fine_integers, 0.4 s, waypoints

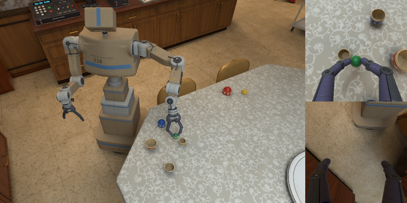R 432 -202 -4, 0 0 -100, 0 100 0, 126, tips 0 -74 146, 0 74 147. L 520 565 80, 46 20 -87, 40 -92 0, 23, tips 0 20 146, 0 -20 146. Base. Camera 1319 557 1191, -69 -12 -71, -16 99 -1
43216,-20176,-370,-2,-31396,12,12610,0,-7441,14611,0,7366,14673,52040,56473,7998,-28755,-5987,-7742,2279,0,1961,14554,0,-1978,14641,0,0,0

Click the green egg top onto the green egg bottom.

43195,-20186,-368,-2,-31408,17,12610,0,-7436,14613,0,7360,14675,52070,56556,7696,-28763,-5924,-7760,759,0,986,14225,0,-598,14163,-3,0,0
